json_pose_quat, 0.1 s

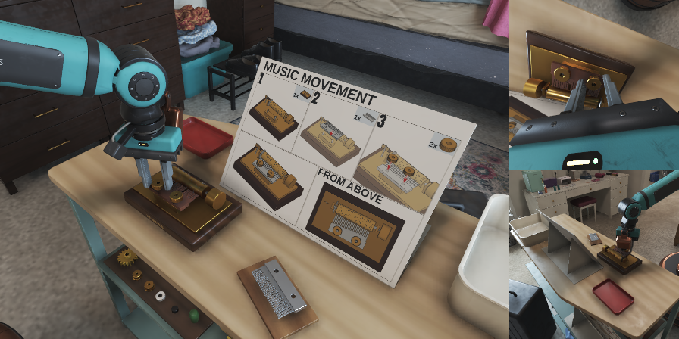R 655 -110 840, -1 0 -100, -65 76 1, 33. Camera 443 -643 1304, 52 59 -62, 75 -66 1
{"arm": {"position": [0.655, -0.110, 0.840], "rotation": [0.002, 0.345, -0.939, -0.002], "gripper": 0.033}}

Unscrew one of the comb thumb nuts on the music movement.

{"arm": {"position": [0.655, -0.109, 0.840], "rotation": [0.000, 0.021, -1.000, 0.001]}}
